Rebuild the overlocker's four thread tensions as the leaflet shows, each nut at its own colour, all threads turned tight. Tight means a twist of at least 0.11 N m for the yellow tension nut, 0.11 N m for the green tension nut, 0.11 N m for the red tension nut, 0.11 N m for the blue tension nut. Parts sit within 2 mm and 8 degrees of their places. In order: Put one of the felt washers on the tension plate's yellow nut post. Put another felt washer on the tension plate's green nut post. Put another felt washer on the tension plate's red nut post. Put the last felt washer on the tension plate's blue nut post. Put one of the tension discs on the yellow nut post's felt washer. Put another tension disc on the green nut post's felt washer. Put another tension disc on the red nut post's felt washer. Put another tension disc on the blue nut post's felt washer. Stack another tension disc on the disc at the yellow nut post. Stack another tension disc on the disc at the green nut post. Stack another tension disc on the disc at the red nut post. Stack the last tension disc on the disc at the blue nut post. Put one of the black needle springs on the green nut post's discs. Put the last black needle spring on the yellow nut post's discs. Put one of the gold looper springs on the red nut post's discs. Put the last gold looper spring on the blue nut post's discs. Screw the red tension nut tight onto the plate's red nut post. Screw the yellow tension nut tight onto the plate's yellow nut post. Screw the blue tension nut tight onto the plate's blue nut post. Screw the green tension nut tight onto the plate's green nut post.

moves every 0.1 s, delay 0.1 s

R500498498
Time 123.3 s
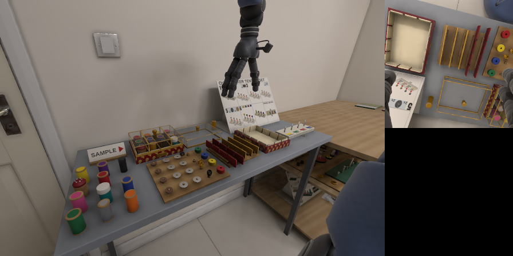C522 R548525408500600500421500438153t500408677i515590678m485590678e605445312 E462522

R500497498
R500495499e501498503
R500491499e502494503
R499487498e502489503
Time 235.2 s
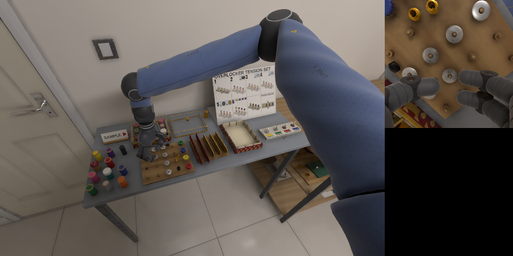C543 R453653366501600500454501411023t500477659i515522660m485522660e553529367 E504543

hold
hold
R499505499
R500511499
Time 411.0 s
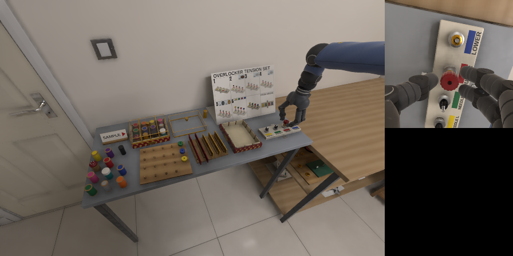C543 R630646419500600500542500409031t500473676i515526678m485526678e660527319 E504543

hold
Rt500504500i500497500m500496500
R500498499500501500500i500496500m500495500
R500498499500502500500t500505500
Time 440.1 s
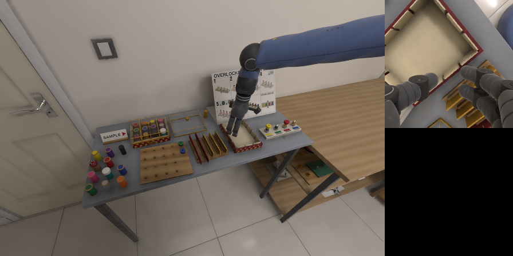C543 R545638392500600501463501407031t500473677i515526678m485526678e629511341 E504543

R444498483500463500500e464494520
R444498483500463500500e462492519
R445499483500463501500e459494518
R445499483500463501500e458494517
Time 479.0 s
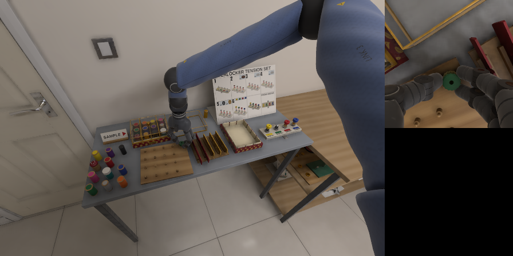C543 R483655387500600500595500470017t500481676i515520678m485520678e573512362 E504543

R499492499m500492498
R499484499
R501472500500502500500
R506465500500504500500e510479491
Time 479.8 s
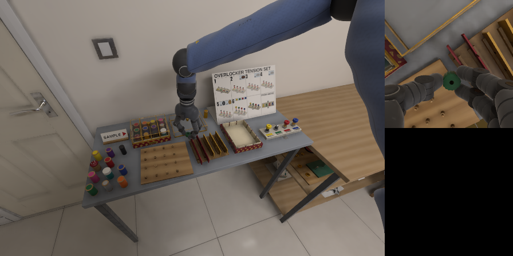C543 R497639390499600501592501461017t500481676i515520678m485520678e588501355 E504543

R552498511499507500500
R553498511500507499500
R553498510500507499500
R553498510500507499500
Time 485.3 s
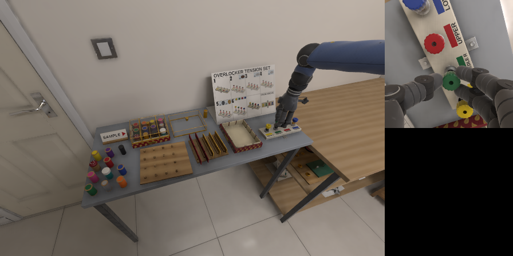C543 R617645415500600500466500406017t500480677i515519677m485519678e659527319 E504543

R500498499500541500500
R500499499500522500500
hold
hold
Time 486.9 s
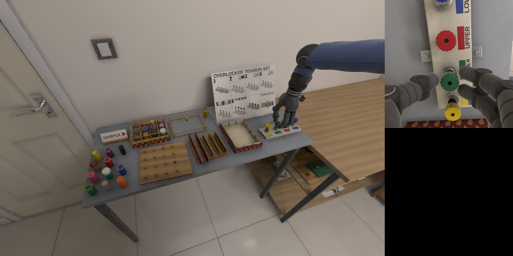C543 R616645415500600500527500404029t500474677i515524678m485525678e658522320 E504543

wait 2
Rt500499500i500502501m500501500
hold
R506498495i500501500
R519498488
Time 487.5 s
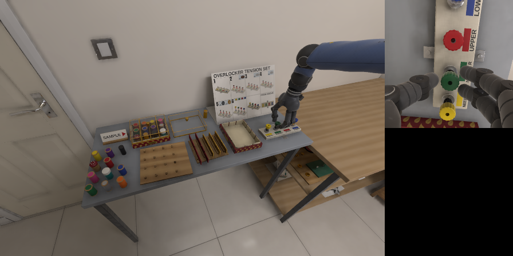C543 R616645414499600500530500405030t500473677i515526678m485525678e659523319 E504543

R522498479
R514499470t500502499e517502479
R496499469t500506498e511499485
R476499476t500508498
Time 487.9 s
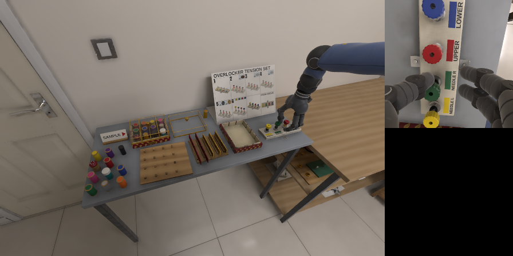C543 R624645406500600501529501404034t500469677i515526678m485526678e665522310 E504543

R465498494
R470499514
R486500526t500496501
R505500528t500493502
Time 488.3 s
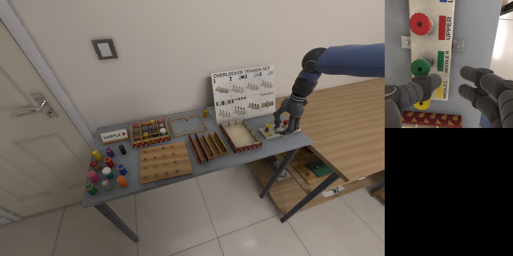C543 R613645406500600501530501405024t500479675i515526678m485526678e661522316 E504543

R521500518t500492502
R531500504500501499500t500496501
R526499487t500501500
R514498473t500504499e516500480
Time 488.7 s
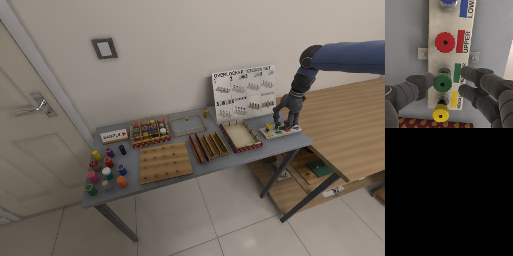C543 R621646411500600500530500405037t500467678i515526678m485526678e662523314 E504543

R496497470t500506499
R476497477t500508498
R466498495t500504499
R470500515
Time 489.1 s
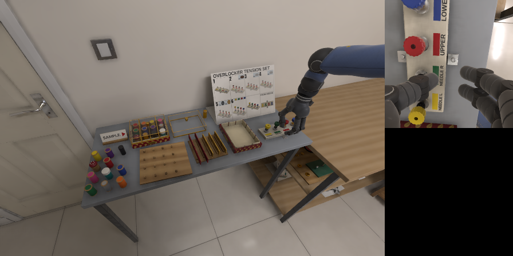C543 R618645402500600501530501404028t500476675i515526678m485526678e664522312 E504543

R485500526t500497501
R504500528t500492503
R521500519t500491503e494503508
R532500504t500495502e504503496
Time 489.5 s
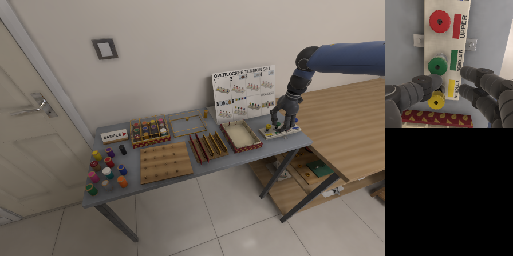C543 R615645411500600500531500405032t500471677i515526678m485526678e660522318 E504543

R526499487e513502485
R514498473t500504499e517502479
R496497471t500506499
R476498477t500508498
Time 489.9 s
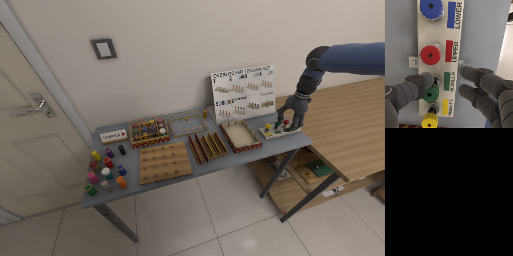C543 R624646406500600501529500404036t500467678i515526678m485526678e665522310 E504543

R466498494t500504499
R470500514
R486500526t500497501
R504500529t500492502
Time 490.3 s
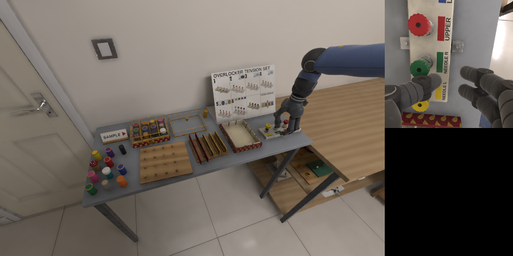C543 R613645406500600500530500405024t500480675i515526678m485526678e661522317 E504543

R521500519t500491502e494501508
R532500504t500496501
R526498487
R514498473t500503499
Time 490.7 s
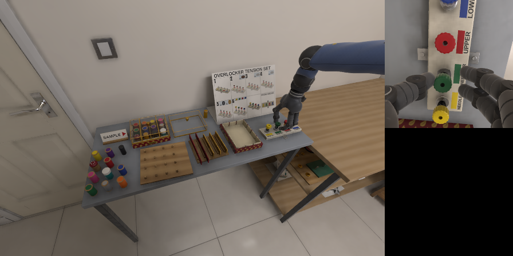C543 R622646411500600500530500405036t500467678i515526678m485526678e662522314 E504543

R495498468t500505499
R474498470t500507498
R462498489t500503499e493499509
R464499517e479499527
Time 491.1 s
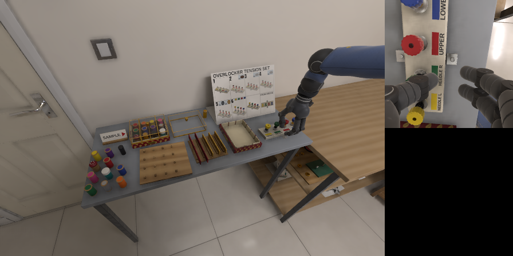C543 R618646401500600501530501405030t500473676i515526678m485526678e664522311 E504543

R481499534e475500531
R506499536t500499501e482504523
R518498525500492501500e490501512
R512497510501478500500
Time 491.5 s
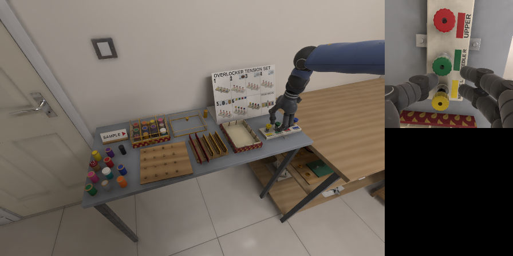C543 R615646413500600499531499405031t500473676i515526678m485526678e658522320 E504543

R502497501501476500500
R498498499501486499500
hold
R499499499
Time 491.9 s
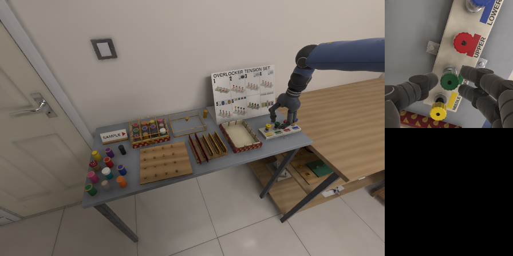C543 R616646415500600500554500416031t500472677i515526678m485526678e656520321 E504543

R499498499500500500500
R499498498
Rt500506500i500495500m500494500
R499498499500502500500
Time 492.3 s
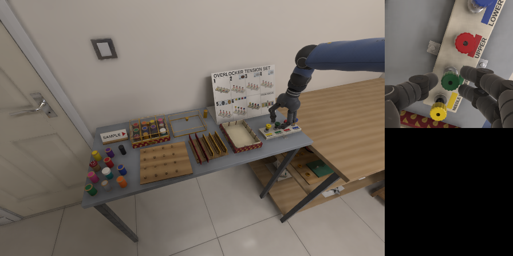C543 R616646414500600500554500416031t500473677i515526678m485526678e656520320 E504543

R499498500500503500500t500506500m500494500
R499499499500504500500t500506500i500495500m500494500
R499499499500508500500t500500499i500495500m500494499
R499498499500515500500m500499499
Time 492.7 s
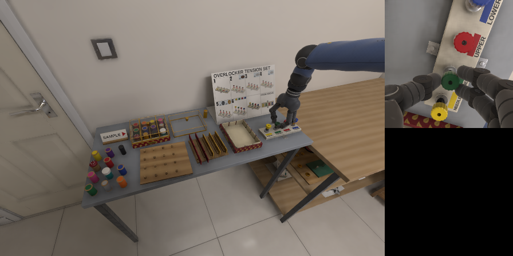C543 R616646414500600500550500413019t500478677i515520678m485520679e657521320 E504543

R500499499500525500500t500505498i500499499m500496498
R500498499500536500500t500512497i500496498m500493498e502510501
R500498499500543500500t500517495i500493497m500489497
R500498499500545500500t500516494i500492497m500489496
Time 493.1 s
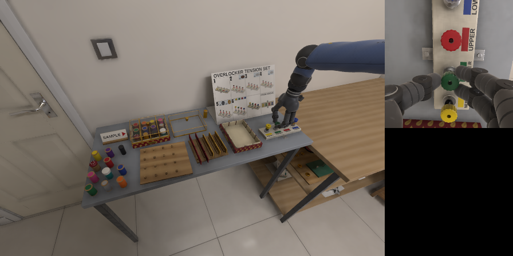C543 R616646415500600500511500401017t500479677i515518678m485519678e658524320 E504543

R500498498500546500500m500488496e503511500
R500498498500546500500
R499498498500543500500
R499498498499538500500
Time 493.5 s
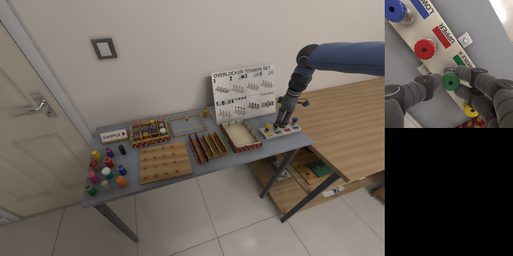C543 R617646414500600500448500415016t500480676i515517677m485519678e660528319 E504543

R499498498499533500500
R499498499500527500500e499503502
R499498499500520500500e497495502
R499498499500492500500t500514495m500486495e499504502
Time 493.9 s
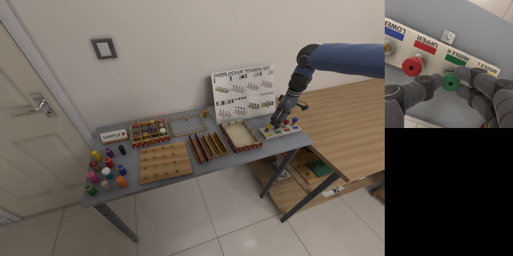C543 R617646414500600500416500445016t500480676i515517677m485520679e660529319 E504543

hold
hold
hold
hold
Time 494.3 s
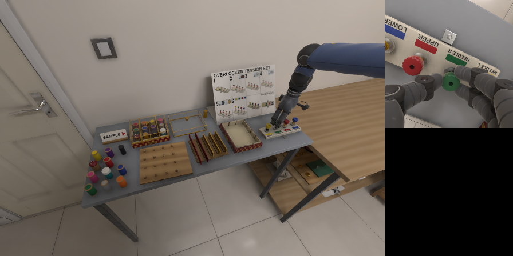C543 R617646414500600500423500437016t500480676i515517677m485520679e660530319 E504543

R498498499500505500500t500510497i500497499m500489496e497497503
R498498499500510500500e495492504
R499498499500513500500
R499498499500514500500t500512496i500496499m500488496
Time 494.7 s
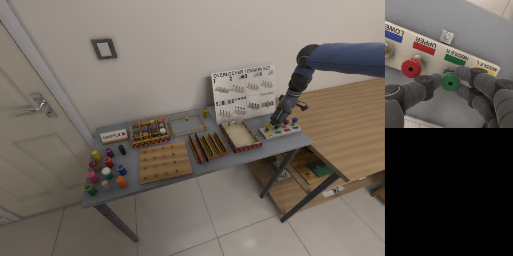C543 R617646414500600500416500446017t500480677i515517677m485520679e660528319 E504543

R499498499500515500500t500513495i500495498m500487495
R499499499500497500500t500514495i500494498m500486495
hold
hold
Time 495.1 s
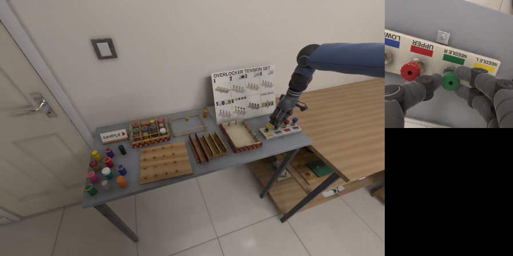C543 R617646414500600500415500448016t500480677i515518677m485519678e660528319 E504543

Rm500488496
hold
Rt500510496i500495498m500491497
Rt500503499i500499499m500497499
Rt500499500i500501500m500501500
Rt500498500i500502500m500502500
Rt500497500i500503500m500503500
Rt500496500i500505500m500504500
Rt500487499i500513500m500513499
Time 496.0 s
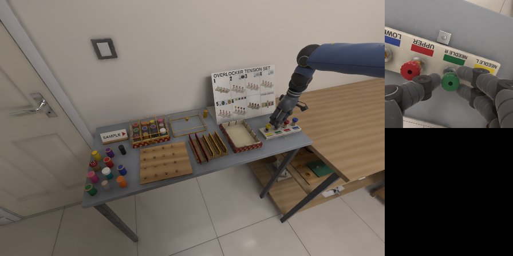C543 R617646414500600500415500448024t500476677i515521677m485523679e660528319 E504543

Rt500489500m500511500
Rm500508500
R499498499m500507500
Rt500495501i500501501m500507501
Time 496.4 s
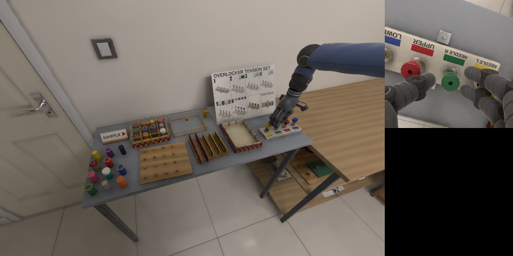C543 R617646414500600500415499448041t500468676i515533678m485529677e660528319 E504543

Rt500495500m500508501
Rt500494500m500508501
Rm500509502
R499497499t500494501m500509502
R499491499t500493502m500510502
R500483498
R500471498t500494501m500507501e499486497
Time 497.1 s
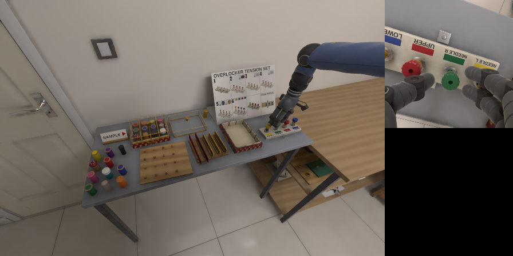C543 R617644414500600500415499448046t500466676i515533678m485535679e660527319 E504543

R501460496m500499500e497472494
R504455490t500502499m500495499e499468489
R508455484t500504500e505474483
R511459480m500496499e506474480
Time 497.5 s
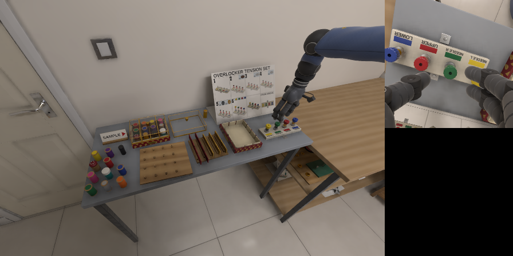C543 R619628411500600500415500448050t500462677i515533678m485536679e661515313 E504543

R512464479t500503500e505474480
R509472483e504481484
R506479488e504491490
R503489494
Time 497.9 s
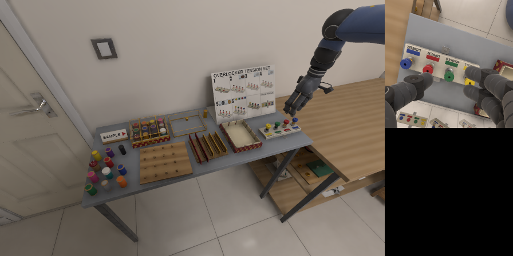C543 R623615404500600500414500448046t500465677i515533678m485534678e664506305 E504543

hold
R499498499
hold
hold
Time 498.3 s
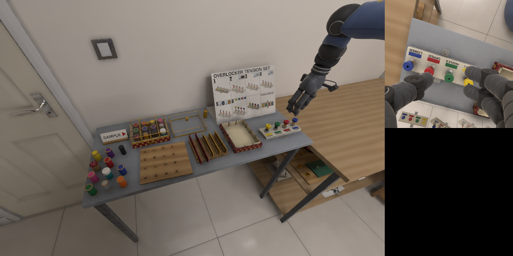C543 R624614403500600500414500448045t500466677i515533678m485533678e664506304 E504543

hold
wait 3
R499498498
hold
hold
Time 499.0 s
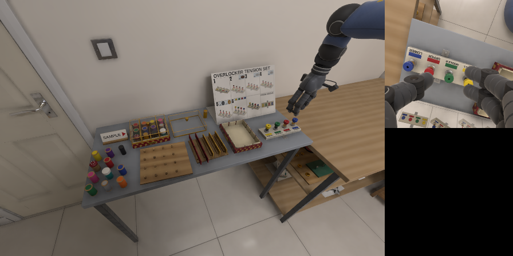C543 R624613403500600500414500448045t500466677i515533678m485533678e664506304 E504543

hold
hold
hold
hold
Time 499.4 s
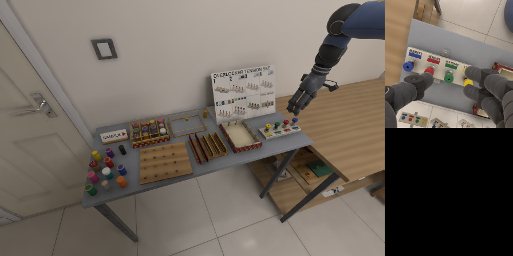C543 R624613403500600500414500448045t500466677i515533678m485533678e664506304 E504543

hold
hold
hold
hold
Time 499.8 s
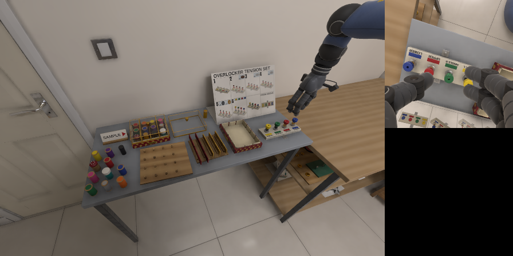C543 R624613403500600500414500448045t500466677i515533678m485533678e664506304 E504543

done
